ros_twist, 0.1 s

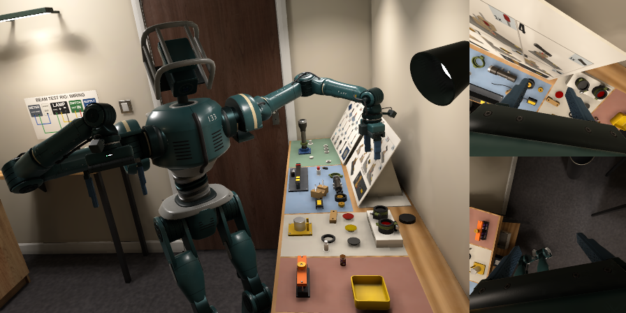R 355 -308 362, 28 -4 -96, -14 -99 0, 110. L 310 599 213, -1 1 -100, 92 -39 -1, 74. Base. Camera 1244 -373 723, -86 38 -34, 45 88 -14

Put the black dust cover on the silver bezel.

right_twist: {linear: {x: 0.000, y: 0.000, z: 0.000}, angular: {x: 0.00, y: 0.00, z: 0.00}}
right_gripper: {position: 0.110}
left_twist: {linear: {x: 0.000, y: 0.000, z: 0.000}, angular: {x: 0.00, y: 0.00, z: 0.00}}
left_gripper: {position: 0.074}
cmd_vel: {linear: {x: 0.045, y: -0.035}, angular: {z: -0.36}}
